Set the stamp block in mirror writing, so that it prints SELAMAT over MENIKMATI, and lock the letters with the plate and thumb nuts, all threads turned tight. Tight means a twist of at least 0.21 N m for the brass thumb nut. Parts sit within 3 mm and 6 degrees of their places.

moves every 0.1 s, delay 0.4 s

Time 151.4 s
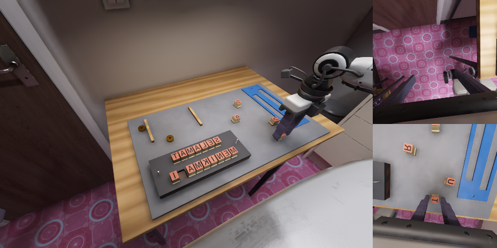C547 R587605337500600500591500541038e631535277 L396581259500600500590500543128e371542194 E475547

hold
hold
hold
hold
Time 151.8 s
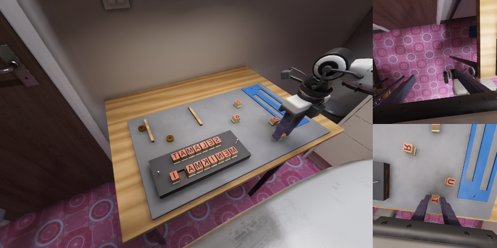C547 R587606337500600501591499541038e631535276 L396581259500600500590500543128e371542194 E475547

hold
R500485500
R498471499500499500500
R492470496499496500500
R483476493499491500500
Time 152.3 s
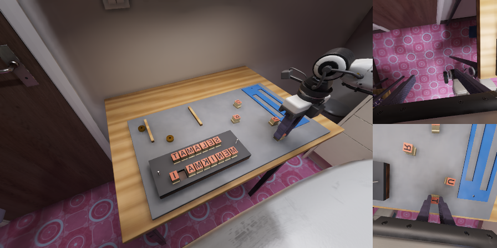C547 R587606337500600501591499541023e631535276 L396581259500600500590500543128e371542194 E475547

R467485487498483501500
R453494480498477501500
R447499477498474502500
R447501477498473503500
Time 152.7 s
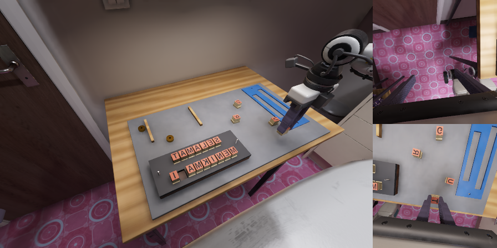C547 R584595336500600500589500545023e631535277 L396581259500600500590500543128e371542194 E475547

R447501477497473503500
R447500477498473503500e477491536 Le500500501
R447500477498473503500
R447500477498473503500
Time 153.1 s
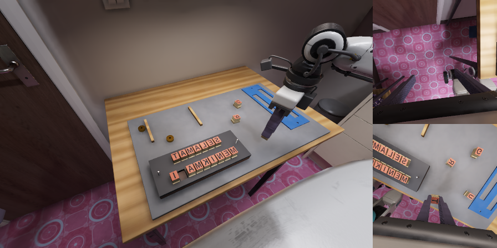C547 R561592326499600497564503577023e626533289 L396581259500600500590500543128e371542194 E475547

R447501477498473504500
R447500478499474504500e459490535
R447500478499474504500
R447500478499474504500
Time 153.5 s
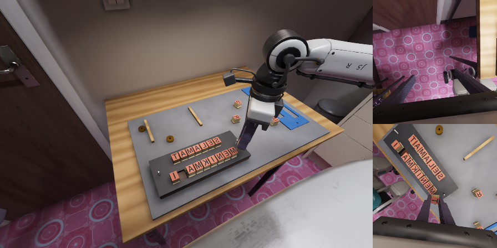C547 R540593317498600494532506595023e617531302 L396581259500600500590500543128e371543195 E475547

R449501479499475505500
R454501481499477505500
R466501486499483504500
R479501492500490503500
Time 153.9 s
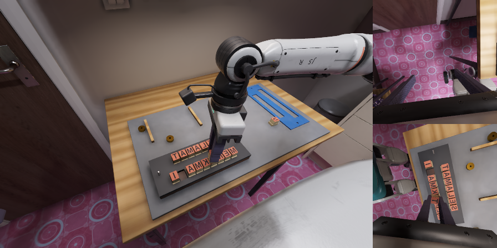C547 R514593305496599490485509599023e591526322 L396581259500600500590500543128e371542195 E475547

R491501497500496502500
hold
hold
hold
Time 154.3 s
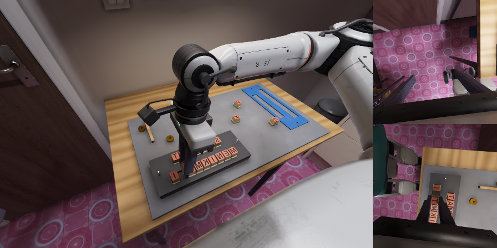C547 R499593299494599488460509591023e577527327 L396581259500600500590500543128e372542195 E475547

hold
R500506500
R500511499
R500512499
R500510500
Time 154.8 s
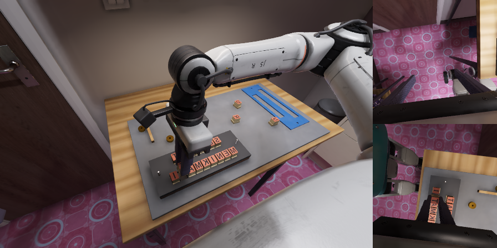C547 R498593298493599488458508591023e575527327 L396581259500600500590500543128e371542194 E475547

R500507500
R500505500e500499500
R501503502
R501501504
